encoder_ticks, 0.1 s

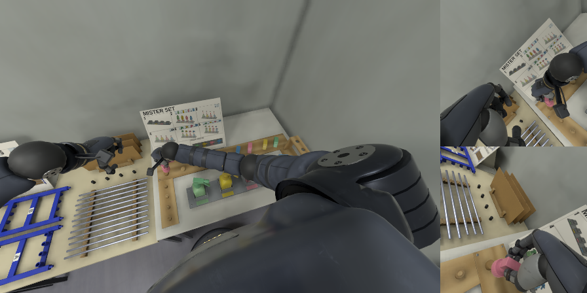R joints 31 8 -52 73 14 -54 25, 565 17 123, 1 0 -100, 91 42 1, 12, tips 15 30 124, 24 57 126, 6 58 125, -10 41 57, -22 41 52. L joints 80 51 -90 121 53 -60 50, 500 121 361, 0 0 -100, -88 48 0, 24, tips 16 -20 106, 17 -74 107, 6 -44 74, -10 -40 66, -21 -39 59. Torso joints 918. Base. Head -31 56. Camera 111 -36 818, 48 -29 -83, -52 -85 0
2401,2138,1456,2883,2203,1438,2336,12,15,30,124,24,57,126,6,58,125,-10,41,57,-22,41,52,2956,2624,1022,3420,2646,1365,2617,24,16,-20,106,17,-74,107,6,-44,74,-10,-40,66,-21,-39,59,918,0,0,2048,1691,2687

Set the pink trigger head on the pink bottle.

2360,2217,1479,3049,2202,1346,2362,0,18,56,114,21,42,120,5,46,119,-10,41,57,-21,41,52,2956,2624,1022,3421,2645,1364,2618,24,16,-20,106,17,-74,107,6,-44,73,-10,-40,65,-21,-39,59,918,0,0,2048,1692,2687
